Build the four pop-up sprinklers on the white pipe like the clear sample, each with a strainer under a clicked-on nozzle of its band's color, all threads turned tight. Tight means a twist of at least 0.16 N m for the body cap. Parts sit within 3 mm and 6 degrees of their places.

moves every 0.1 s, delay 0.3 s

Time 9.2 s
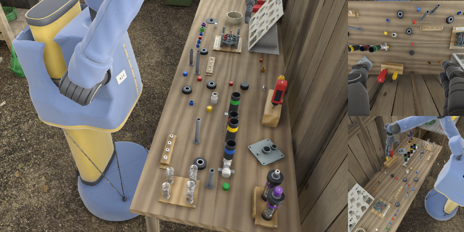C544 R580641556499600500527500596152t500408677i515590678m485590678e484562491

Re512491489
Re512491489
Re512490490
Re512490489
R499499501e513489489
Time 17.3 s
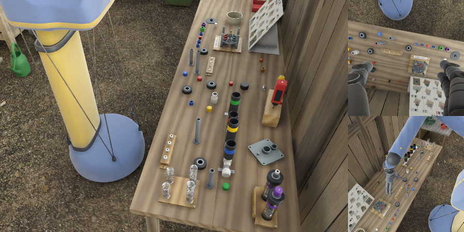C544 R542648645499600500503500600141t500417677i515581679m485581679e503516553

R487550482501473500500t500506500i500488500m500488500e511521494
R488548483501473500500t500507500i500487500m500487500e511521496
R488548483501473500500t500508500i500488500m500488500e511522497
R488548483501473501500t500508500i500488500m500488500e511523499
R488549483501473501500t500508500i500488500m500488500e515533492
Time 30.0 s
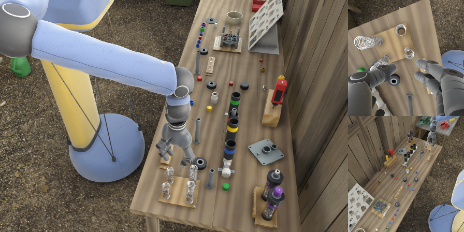C544 R497724418497600502419497558041t500468676i515531678m485531678e403587412

hold
hold
hold
R498505503t500504500i500495500m500495500
R498512504
R498514504t500504500m500495500
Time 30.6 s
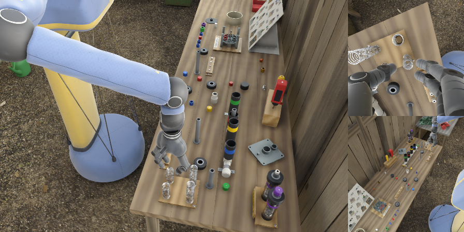C544 R495727416497600502419497559041t500468676i515531678m485531678e402588412

R499512503t500504500i500495500m500495500
R500509502t500504500i500495500m500495500
R499507501t500504500m500495500
R499503501t500504500i500495500m500495500
Rt500504500i500495500m500495500
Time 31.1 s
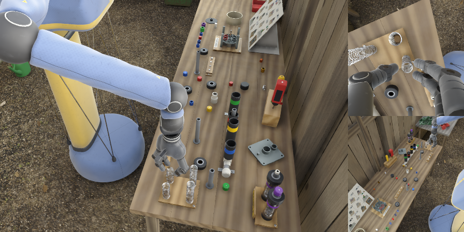C544 R495733417497600502419497559031t500472676i515526678m485525678e404590412

R499498501t500504500m500495500
Rt500501500i500499500m500499500
R499497501t500504499i500497499m500497499
R499492501t500509496i500493497m500494497
R499484501t500511496i500491497m500492497
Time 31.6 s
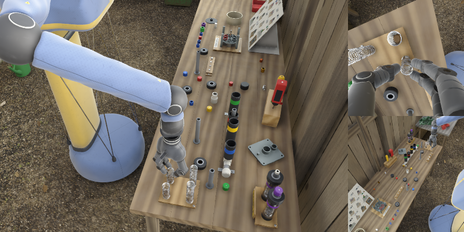C544 R495736417497600502419497559020t500477677i515520678m485519678e405591412

R499473501
R499463502t500511496i500491497m500492497e491490498
R502454504
R505449507500499500500
R512451514500498500500
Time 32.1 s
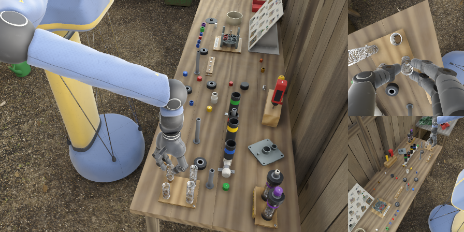C544 R495728417498600502419497559018t500478676i515520678m485518678e402590412

R518455520500497501500
R525460526500495501500e525487504
R530467530500494501500e533485506
R532473533500494501500e538485508
R534478535500494501500
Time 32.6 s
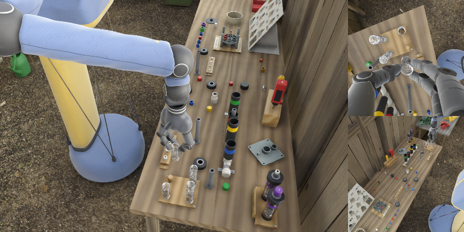C544 R503702424498600501417498555018t500479676i515520678m485518677e402582412

R535482536500493500500
R536486537500493500500
R536490537500493500500
R537493537500493500500e545490517
R537495537501493500500e545483520
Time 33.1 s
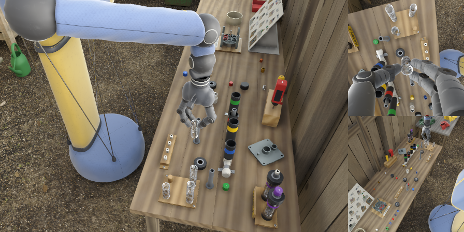C544 R522691442497600501411497545018t500479676i515520678m485518677e423576417

R537496538500493499500e545484522
R537498538500493499500e544492523
R536500537500493499500e543498524
R536503537500493499500e542501525
R535504536500494500500
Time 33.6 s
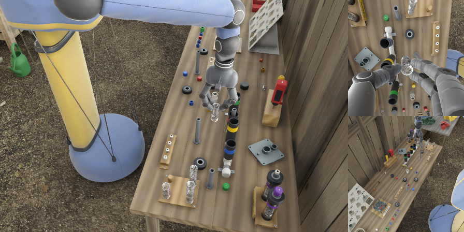C544 R542690461497600501405497532018t500479676i515520678m485518677e447568428

R531505532500494500500
R524506526500495499500
R516506518500497499500
R510505512500498499500
R504503507
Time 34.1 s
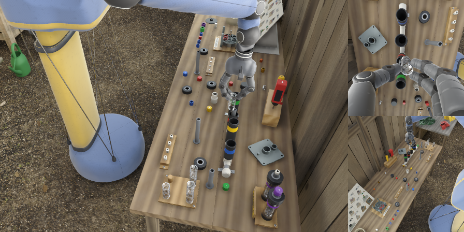C544 R560693478496600500402496521018t500479676i515520678m485518677e467569441

hold
hold
hold
hold
R499500501
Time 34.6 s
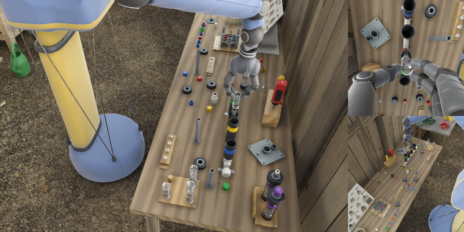C544 R563695481497600500402497520018t500479676i515520678m485518677e471570443

R498503501499500500500
R498507501
R498511501
R498514501
R499517501
R499522501e508513505
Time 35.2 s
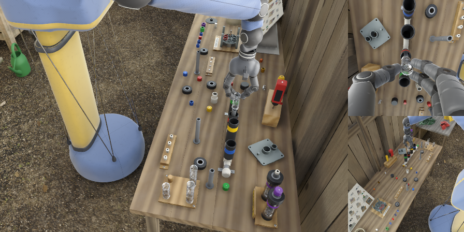C544 R563698481497600500402497520018t500479676i515520678m485518677e472572444

R499527501e508516505
R499530502e507518504
R499529502i500490496m500493498e507519505
R499520501
R499510501
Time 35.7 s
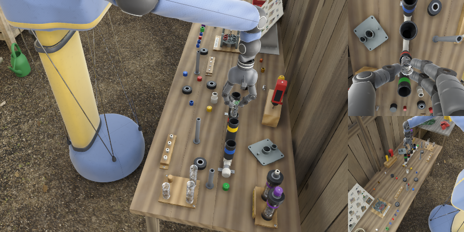C544 R563709481496600500402497520018t500479676i515520678m485518677e474576445

R499502501
hold
hold
hold
R499497501t500505498i500495498m500497499
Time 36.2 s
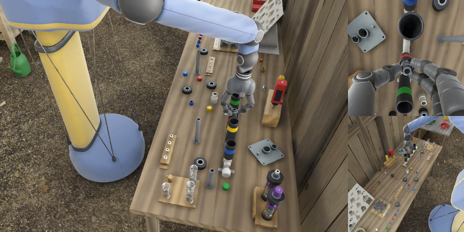C544 R563719481497600500402497520017t500479676i515519678m485518678e475582446

Rt500501500i500499500m500499500
R499497501t500498500i500501500m500502500
R499495502t500497500i500503500m500503500
R498486502t500497500i500504500m500504500
R493477500500499500500t500492500i500509500m500511500
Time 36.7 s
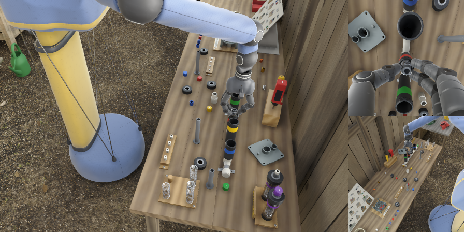C544 R563719481497600500402497520020t500477676i515520678m485519678e475582446

R478471496500495500500t500484500i500516500m500518500
R462472492500492500500t500481500i500520500m500521500
R453481485500489500500e461488472
R450493478500487500500e460494473
R454504472500487500500e461502475
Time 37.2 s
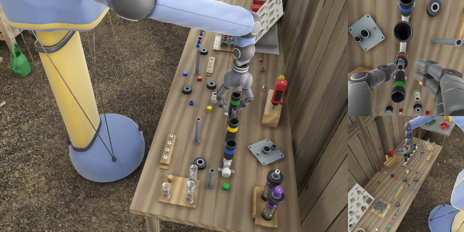C544 R554708479498600500401498513052t500461676i515536678m485536678e466576439

R461511466500487500500e462507477
R468518462500487500500m500501500e466508481
R475523459500487500500e469518483
R482528458500488500500e473526485
R487532459500490499500
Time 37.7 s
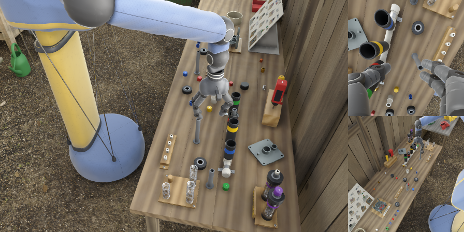C544 R532711463499600499401499489067t500455676i515544678m485544678e444575425

R493536463500492499500
R496539469500493499500
R498538478499495499500
R499533487499497499500
R500525495
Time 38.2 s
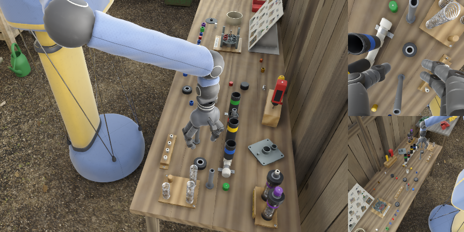C544 R526730442499600501404500471067t500454676i515544678m485544678e436586421

R499516499e510507504
R499507501e506503503
R500500501
hold
hold
